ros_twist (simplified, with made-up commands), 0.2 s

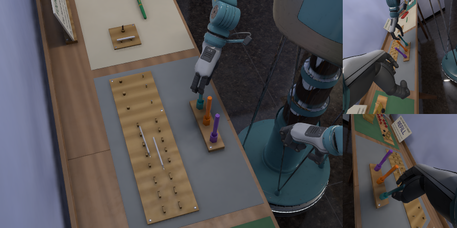R 334 -248 121, 5 -2 -100, 99 11 5, 25, tips 15 28 124, 21 69 125, 4 67 125. L 421 99 206, 0 0 -100, 0 100 0, 29, tips 16 -17 107, 16 -77 108, 6 -44 75. Base. Camera 1018 160 1097, -45 -35 -82, -62 79 0

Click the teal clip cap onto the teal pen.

right_twist: {linear: {x: 0.000, y: 0.000, z: 0.012}, angular: {x: 0.00, y: 0.00, z: 0.00}}
right_gripper: {position: 0.022}
right_thumb: {thumb_x: 0.000, thumb_y: 0.000, thumb_z: 0.000}
right_index: {index_x: 0.002, index_y: -0.007, index_z: 0.002}
right_middle: {middle_x: 0.001, middle_y: -0.006, middle_z: 0.005}
left_twist: {linear: {x: 0.000, y: 0.000, z: 0.000}, angular: {x: 0.00, y: 0.00, z: 0.00}}
left_gripper: {position: 0.029}
left_thumb: {thumb_x: 0.000, thumb_y: 0.000, thumb_z: 0.000}
left_index: {index_x: 0.000, index_y: 0.000, index_z: 0.000}
left_middle: {middle_x: 0.000, middle_y: 0.000, middle_z: 0.000}
cmd_vel: {linear: {x: 0.000, y: 0.000}, angular: {z: 0.00}}
